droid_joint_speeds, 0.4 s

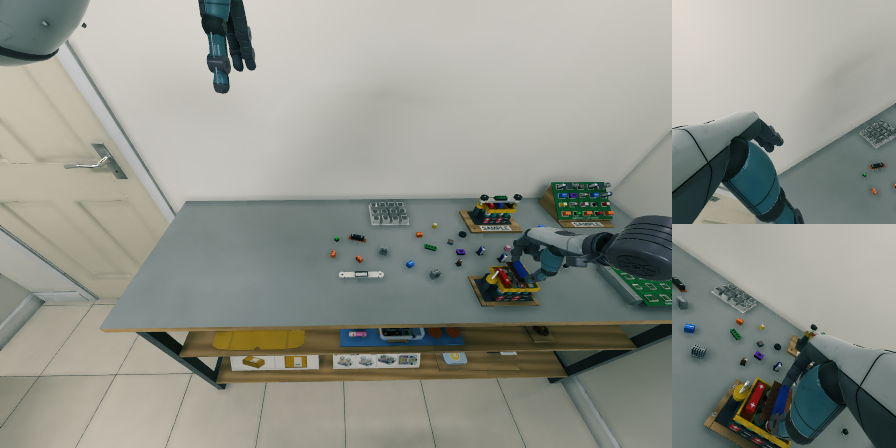R joints 66 95 -67 121 54 -38 45, 556 -506 120, 1 0 -100, 100 1 1, 25, tips 22 27 153, 23 90 154, 9 55 80. L joints 111 42 -50 113 69 -111 57, 655 159 553, 0 0 -100, -100 0 0, 119, tips 21 14 152, 30 -130 154, 6 -130 154. Torso joints 496. Base. Camera 187 -2 647, 72 -1 -70, -2 -100 0

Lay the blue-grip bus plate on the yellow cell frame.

[-0.01, -0.02, 0.00, -0.01, -0.02, -0.03, 0.00, 0.92, 0.000, 0.000, 0.000, 0.000, 0.000, 0.000, 0.000, 0.000, 0.000, 0.00, 0.00, 0.00, 0.00, 0.00, 0.00, 0.00, 0.00, 0.000, 0.000, 0.000, 0.000, 0.000, 0.000, 0.000, 0.000, 0.000, 0.000, 0.000, 0.000, 0.000]
